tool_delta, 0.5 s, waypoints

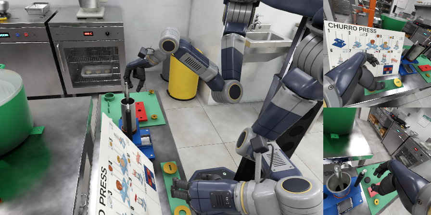R -93 419 710, -13 98 -13, -82 -3 57, 26, tips 15 26 124, 24 67 126, 6 67 125, -10 40 66, -21 39 59. L 91 452 314, -20 67 72, 96 0 27, 59, tips 15 -9 124, 23 -84 125, 6 -84 125, -10 -41 66, -21 -39 60. Base. Camera 643, 2 59 81, 100 -4 0

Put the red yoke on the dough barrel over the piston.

R394558570516506438500t500500500i500500500m500501500l500500500 L501500501500500500499t500501500i500500500m500499500r500500500l500500500 B500500500
